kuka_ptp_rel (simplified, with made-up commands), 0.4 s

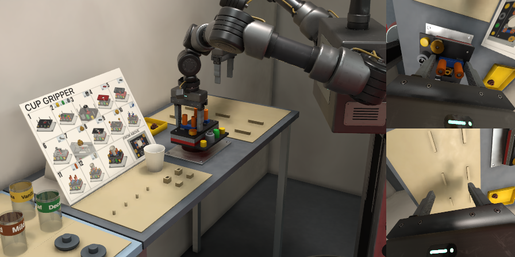R joints 129 39 -119 124 -71 22 20, 442 -277 171, 0 0 -100, 49 87 0, 80. L joints 111 -3 -116 79 -66 25 55, 552 12 95, 0 0 -100, 88 -47 0, 70. Torso joints 665. Base. Camera 455 1579 728, 5 -92 -38, -100 -5 0

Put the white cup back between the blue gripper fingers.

R: PTP_REL {A1 0.04, A2 0.03, A3 0.03, A4 0.11, A5 0.00, A6 -0.01, A7 0.09}
L: PTP_REL {A1 3.27, A2 0.29, A3 1.42, A4 -0.23, A5 -2.13, A6 3.05, A7 -0.89}
